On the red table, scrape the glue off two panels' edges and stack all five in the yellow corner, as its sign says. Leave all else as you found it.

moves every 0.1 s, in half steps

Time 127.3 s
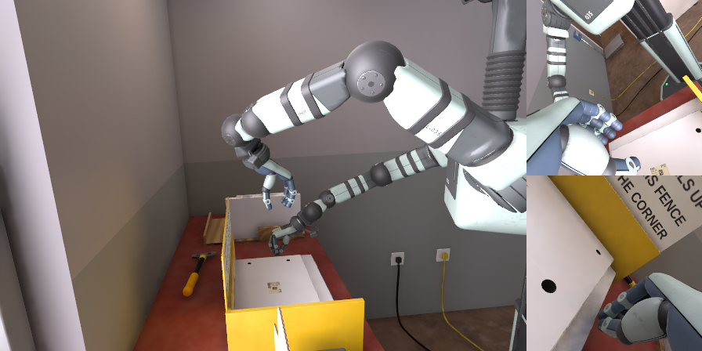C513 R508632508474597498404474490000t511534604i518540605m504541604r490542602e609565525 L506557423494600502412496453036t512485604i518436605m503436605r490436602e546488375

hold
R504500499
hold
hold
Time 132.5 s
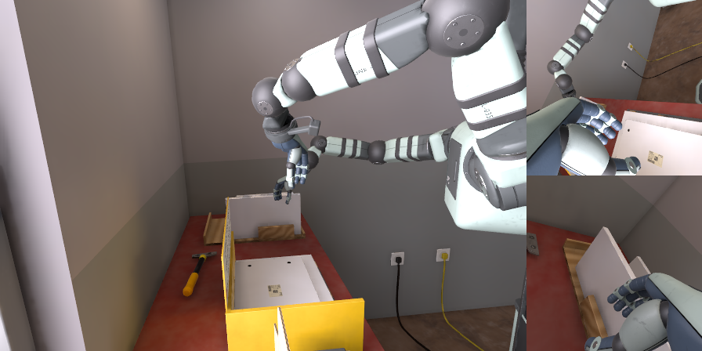C513 R517592544484598492437496578045t512510605i518568605m504568605r489569602e608546533 L516540412497600499458498409036t512485604i518436605m503436605r490436602e564475350

R516480554490536501500 L516478483501474498500e521500468
R517476551490536501500 L514478484502476500500e521502468
R517470551490536501500 L514476484500476500500
R518468553490536502500 L514476484500476500500
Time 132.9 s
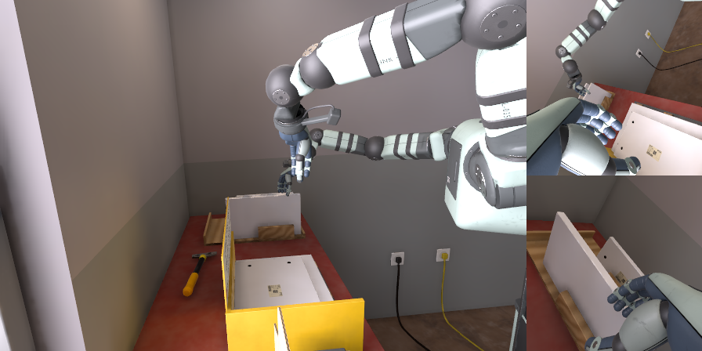C513 R520587556481598489461502592045t512510605i518568605m504568605r489569602e605541532 L519536408499600499476499403036t512485604i518436605m503436605r490436602e570474343

R518466553490538502500 L515478486500476500500e516510467
R517466551490536502500 L515478486500476500500e500530452
R514468548492532502500 L514478484500478500500e491536455
R512474538494528501500 L513482484500482500500e492530467
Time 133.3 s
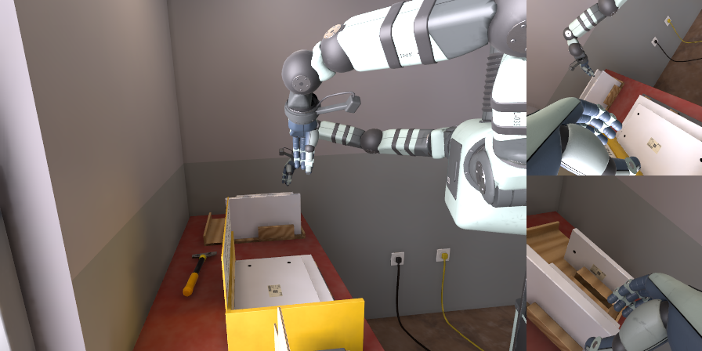C513 R523580568476596488487509599045t512510605i518568605m504568605r489569602e601534529 L522531406499600499494499400036t512485604i518436605m503436605r490436602e572479333

R510482524497518503500 L508488490500488500500e494518483
R507492511499508502500
L504498499
hold
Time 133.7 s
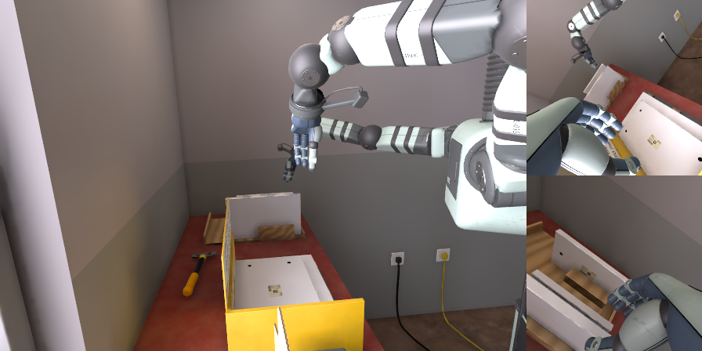C513 R524578571473596489495510599045t512510605i518568605m504568605r489569602e599531528 L523530404500600500499500400036t512485604i518436605m503436605r490436602e572482330

hold
hold
hold
R505500497
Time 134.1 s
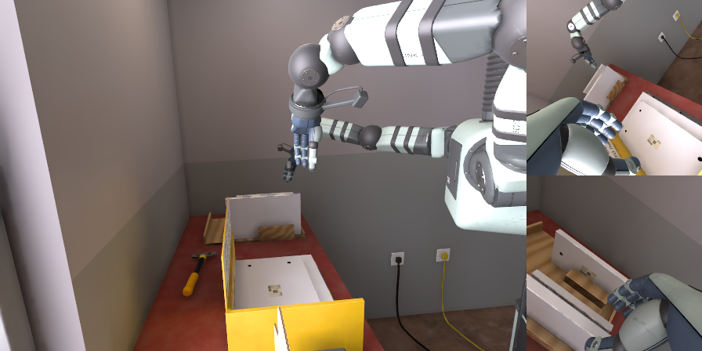C513 R524578571474596489495510599045t512510605i518568605m504568605r489569602e599531528 L523530404500600499499499400036t512485604i518436605m503436605r490436602e572482330

R505500497
hold
hold
Re493486496
hold
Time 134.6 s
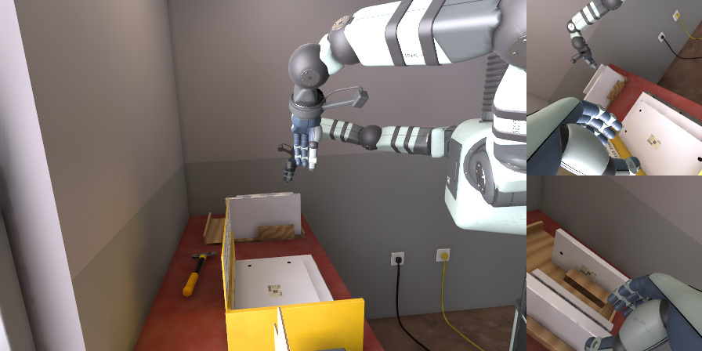C513 R524578571473596489495510599045t512510605i518568605m504568605r489569602e599531528 L523530404500600499499499400036t512485604i518436605m503436605r490436602e572482331

R503496497e492480492
Re490476492
hold
Re490478492
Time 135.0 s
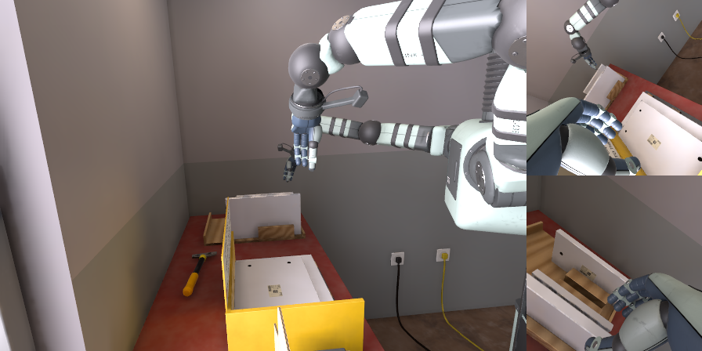C513 R524578571473596489495510599045t512510605i518568605m504568605r489569602e599527528 L523529404500600499499499400036t512485604i518436605m503436605r490436602e572482331

hold
Re491478490
hold
R504496499e491482490
